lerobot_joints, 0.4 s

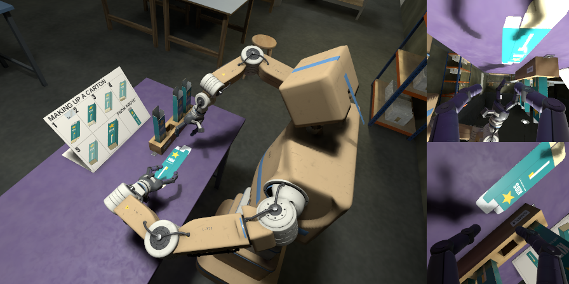R joints 102 10 -110 85 -59 -3 118, 495 -80 99, 30 16 -94, 62 72 32, 58, tips 0 -38 146, 0 38 147. L joints 67 34 -71 58 -65 42 -65, 456 136 103, -7 -90 -44, 99 -3 -10, 55, tips 0 36 146, 0 -35 146. Torso joints 485. Base. Camera 133 579 961, 20 -61 -77, -90 -43 10
{"right_j1.pos": 101.7, "right_j2.pos": 9.8, "right_j3.pos": -109.7, "right_j4.pos": 84.6, "right_j5.pos": -59.4, "right_j6.pos": -3.0, "right_j7.pos": 117.7, "right_grip.pos": 46, "right_thumb_x.pos": 0.0, "right_thumb_y.pos": -37.5, "right_thumb_z.pos": 146.1, "right_index_x.pos": 0.0, "right_index_y.pos": 37.6, "right_index_z.pos": 146.8, "left_j1.pos": 67.4, "left_j2.pos": 34.2, "left_j3.pos": -70.7, "left_j4.pos": 58.3, "left_j5.pos": -65.1, "left_j6.pos": 42.2, "left_j7.pos": -64.5, "left_grip.pos": 44, "left_thumb_x.pos": 0.0, "left_thumb_y.pos": 36.3, "left_thumb_z.pos": 145.8, "left_index_x.pos": 0.0, "left_index_y.pos": -35.2, "left_index_z.pos": 146.3, "t1.pos": 484.6, "forward.pos": 0.0, "left.pos": 0.0, "turn_left.pos": 0.0}

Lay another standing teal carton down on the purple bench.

{"right_j1.pos": 109.1, "right_j2.pos": 14.9, "right_j3.pos": -119.9, "right_j4.pos": 103.7, "right_j5.pos": -56.8, "right_j6.pos": -23.9, "right_j7.pos": 103.6, "right_grip.pos": 46, "right_thumb_x.pos": 0.0, "right_thumb_y.pos": -37.9, "right_thumb_z.pos": 146.1, "right_index_x.pos": 0.0, "right_index_y.pos": 37.6, "right_index_z.pos": 146.9, "left_j1.pos": 55.9, "left_j2.pos": 35.4, "left_j3.pos": -58.8, "left_j4.pos": 66.3, "left_j5.pos": -58.2, "left_j6.pos": 44.1, "left_j7.pos": -63.1, "left_grip.pos": 44, "left_thumb_x.pos": 0.0, "left_thumb_y.pos": 36.8, "left_thumb_z.pos": 146.6, "left_index_x.pos": 0.0, "left_index_y.pos": -35.5, "left_index_z.pos": 146.3, "t1.pos": 484.9, "forward.pos": 0.0, "left.pos": 0.0, "turn_left.pos": 0.0}
